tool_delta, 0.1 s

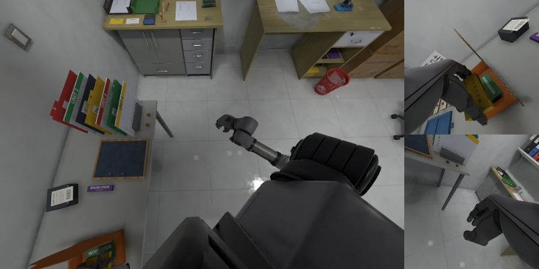R 120 763 290, 0 100 0, -73 0 69, 20, tips 15 29 124, 22 65 125, 5 64 125, -12 65 122, -32 66 110. L -440 709 -337, -6 99 -10, 97 8 21, 90, tips 15 8 124, 25 -97 125, 5 -98 126, -15 -98 122, -37 -91 108. Base. Camera 901, 0 95 32, 100 0 0

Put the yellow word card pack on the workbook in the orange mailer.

R500500500500500500499i500500500m500500500r500500500l500500500 L496454536497505512485t501478504i499515501m500505500r500502500l500500500 B500500500
